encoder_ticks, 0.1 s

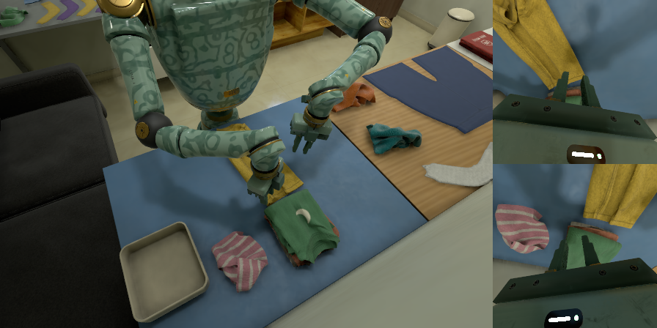R joints 56 12 -52 80 85 -121 57, 530 -70 130, 12 7 -99, -54 84 -1, 27. L joints 75 36 -89 106 100 -90 64, 431 111 128, 3 -16 -99, 54 83 -11, 24. Torso joints 382. Base. Camera 774 -272 746, -49 27 -83, 45 89 2
2683,2183,1456,2961,3010,672,2695,27,2903,2463,1036,3258,3180,1028,2776,24,382,0,0,2048

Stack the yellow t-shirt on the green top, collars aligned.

2683,2183,1456,2962,3010,672,2695,27,2903,2463,1036,3259,3180,1028,2777,24,382,0,0,2048
